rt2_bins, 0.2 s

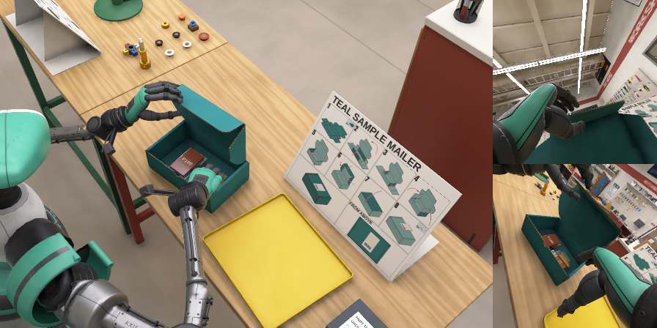R 459 -156 949, 14 10 -99, 81 56 17, 96, tips 15 -12 123, 21 104 125, 4 107 125, -13 107 121, -28 105 102. L 549 36 1067, 78 -60 -18, -22 2 -98, 30, tips 15 -24 125, 21 -69 125, 4 -69 126, -13 -70 121, -28 -72 109. Base. Camera 20 -780 2048, 43 44 -79, 72 -69 0

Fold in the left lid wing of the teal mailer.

0 133 124 136 135 120 133 17 128 136 129 128 120 128 128 121 128 128 120 128 128 123 130 115 149 128 147 146 124 174 128 128 128 128 128 128 128 128 128 128 128 128 128 128 128 128 128 128
